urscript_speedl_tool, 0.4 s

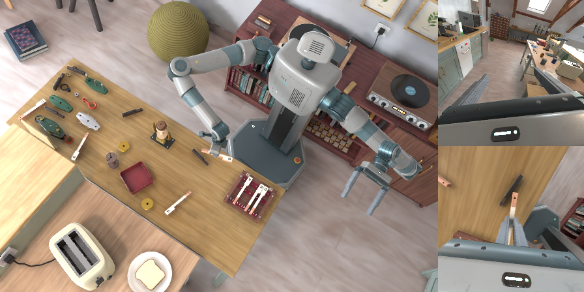R 140 1856 805, 0 100 0, 28 0 96, 11. L 688 1496 448, -51 32 -80, -85 -35 40, 128. Base. Camera 1945, 8 91 41, 100 -8 0

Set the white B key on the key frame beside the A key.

speedl(in_tool([-0.087, -0.078, -0.001, 0.01, -0.01, -0.73]), a=5) # right
rq_move(255) # right
speedl(in_tool([0.000, 0.000, 0.000, 0.00, 0.00, 0.00]), a=5) # left
rq_move(0) # left
set_base([0.000, 0.000, 0.000])
